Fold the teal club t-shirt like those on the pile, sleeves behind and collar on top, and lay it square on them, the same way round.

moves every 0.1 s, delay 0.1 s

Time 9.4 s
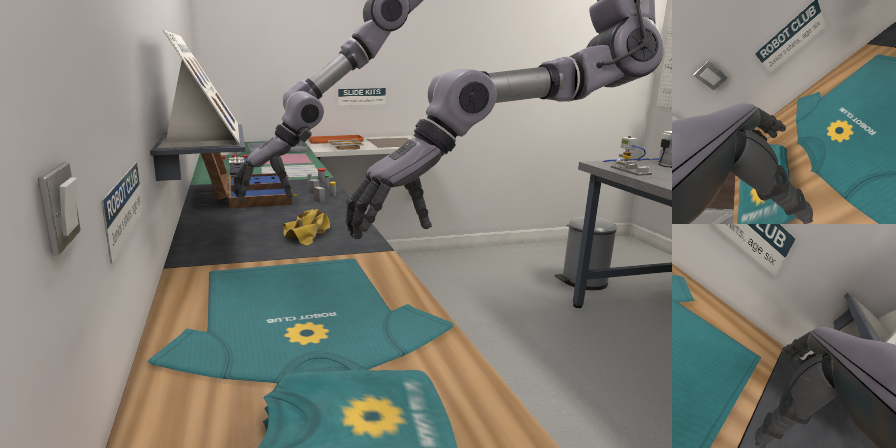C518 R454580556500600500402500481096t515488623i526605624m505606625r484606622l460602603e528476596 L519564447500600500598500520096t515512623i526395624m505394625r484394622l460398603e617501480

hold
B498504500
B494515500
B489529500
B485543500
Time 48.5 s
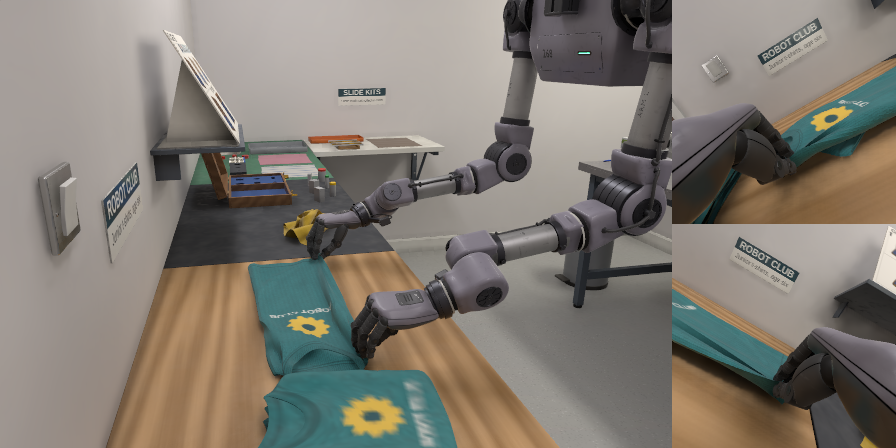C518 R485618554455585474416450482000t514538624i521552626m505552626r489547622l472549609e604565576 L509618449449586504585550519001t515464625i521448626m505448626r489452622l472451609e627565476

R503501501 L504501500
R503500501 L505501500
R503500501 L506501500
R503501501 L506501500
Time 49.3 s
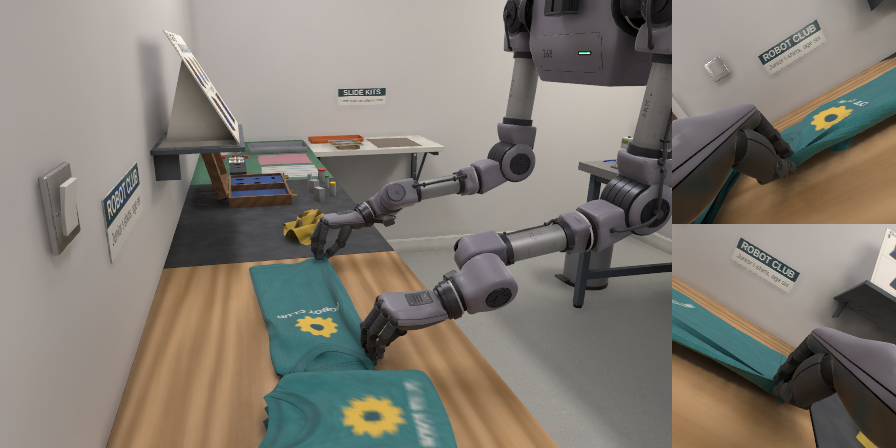C518 R488618554455586474416450481000t514538624i521552626m505552626r489547622l472549609e607565577 L513618450449586504585550519001t515464625i521448626m505448626r489452622l472451609e631565476

R501501500
hold
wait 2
Rt504528488i499483493m500492496r500502500l500502501 Lt503469486i499517493m500508496r500499500l500498501
R500499500t502510495i500500499m500504498r499510501l499507501 Lt501487494i500502498m500496498r499489501l499493501
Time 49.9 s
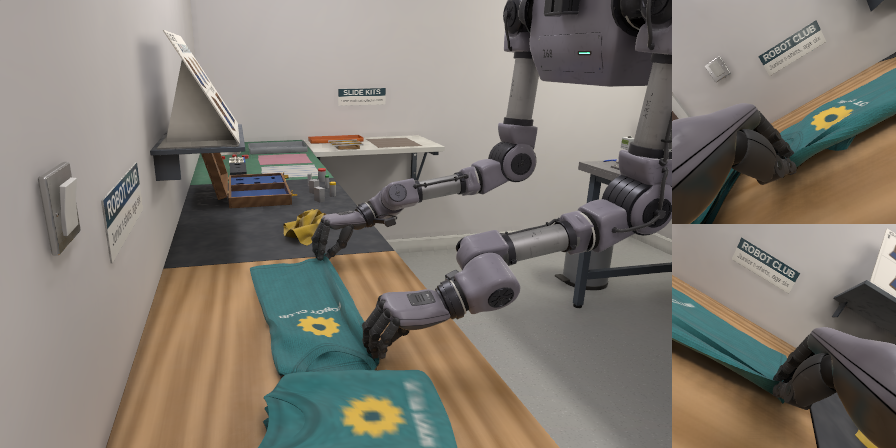C518 R488619554455586475416450481000t514538624i521552626m505552626r489547622l472549609e607565577 L514618450449586504585550519001t515464625i521448626m505448626r489452622l472451609e631565476

Rt500489500i501514500m500513499r498520500l495522501 Lt500508499i502484501m500487500r498479500l495478501
Rt500481501i502518500m500517500r498522501l495526500 Lt500517500i501485499m500483500r498478500l495476500
Rt500478501i502520498m500514499r499514499l496518499 Lt500521500i502481498m500486499l496482499
Rt500488500i501512499m500511500r499508499l499506499 Lt500513500i501489498m500489499r499492499l499494499
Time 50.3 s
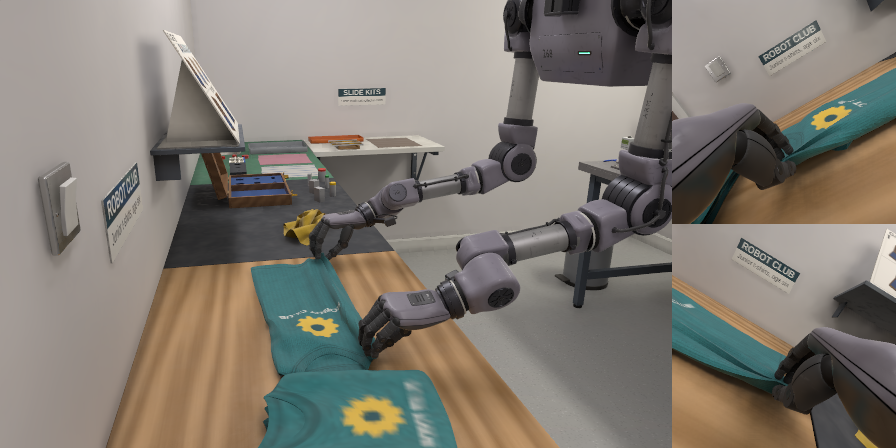C518 R488618554455586475416450481025t515526625i522566626m505566626r487568623l467572610e607565577 L514618450449586504585550519024t515473625i522434626m505434626r487430622l467429610e631565476

Rt500497500r500505499l500501500 Lt500504500i501494500r500497499l500498500
Rt500501500i500501501 Lm500497500l500499500
Rr500502500
Ri500499500 Li500501500
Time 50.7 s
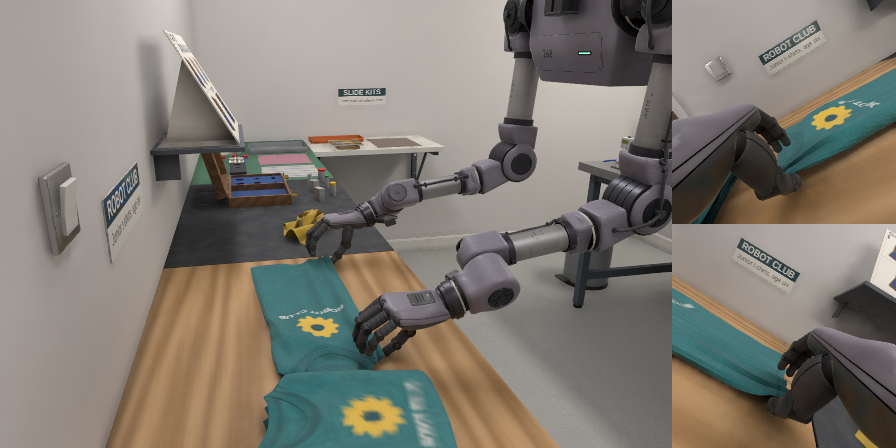C518 R488618554455586475416450481040t515520625i523575626m505574625r487574622l466575610e607565577 L514618450449586504585550519040t515481625i523425626m505426625r487426621l466425609e631565476

hold
L500499500
R500499500
L500499500
R500499500
R500499500 L500499500
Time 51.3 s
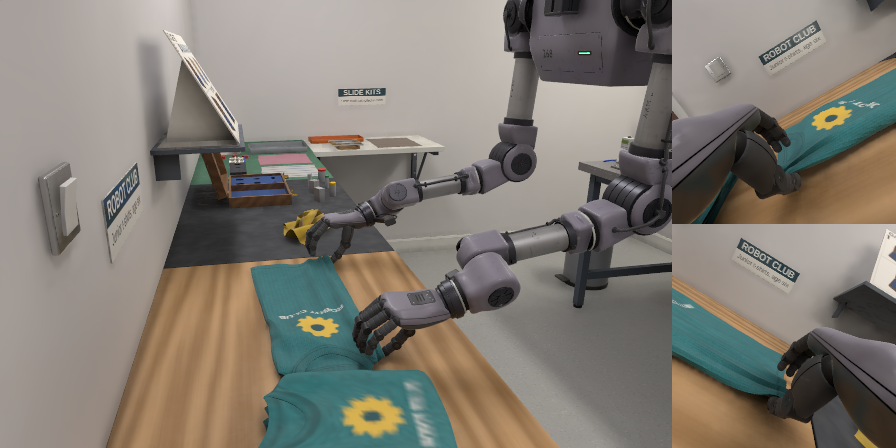C518 R488618555455586475416450481039t515520624i523574625m505574625r487574622l466575610e607565577 L514618450449586504585550519040t515481625i523426626m505426625r487426621l466425609e631565476

hold
R500499500 L500499500
L500499500
R500499500 L500499500
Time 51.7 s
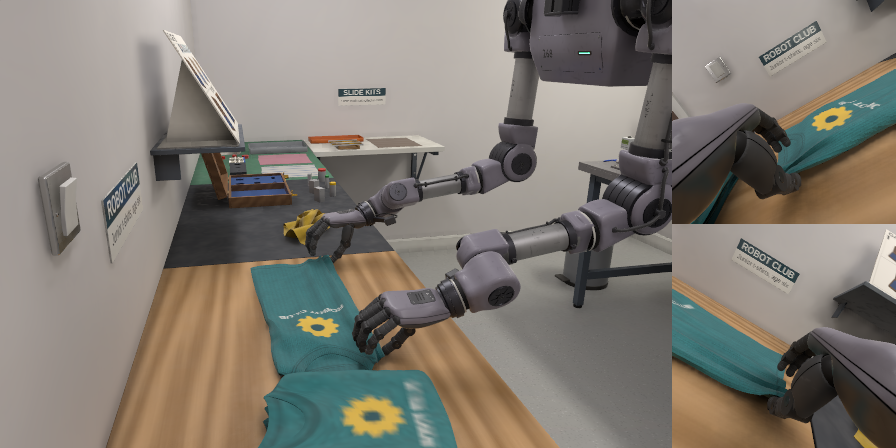C518 R488618555455586475416450481039t515520624i523574625m505574625r487574622l466575610e607565577 L514618450449586504585550519040t515481625i523426626m505426625r487426621l466425609e632565476

R502498501 L503498501
R507496501 L507496501
R511494502 L512495502
R514493503 L514494502
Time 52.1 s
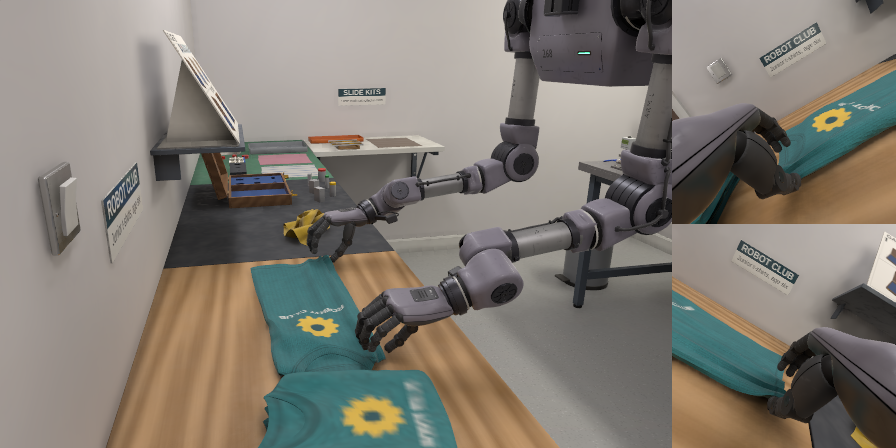C518 R490616555455586475415450481039t515520624i523574625m505574625r487574622l466575610e609565577 L515616450449586504585550519040t515481625i523426626m505426625r487426621l466425609e633565477

R514492503 L514492503
R514490503500500499500 L512490503500501501500
R514488502500500498500 L511488502500501499500
R514487502500500496500 L509486501501500496500
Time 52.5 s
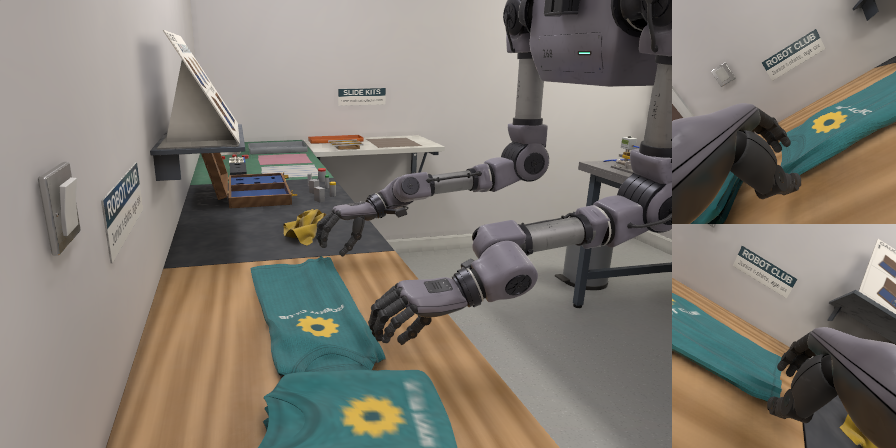C518 R497612556456586475415451481039t515520624i523574625m505574625r487574622l466575610e617565578 L522612451449586505585549518040t515481625i523426626m505426625r487426621l466425609e641564479

R514485503500499494500 L507484502502500494500
R513483503500499493500 L506483502502501493500
R512482503501500493500 L506481501502501493500
R510483502501500493500 L505481500502501493500
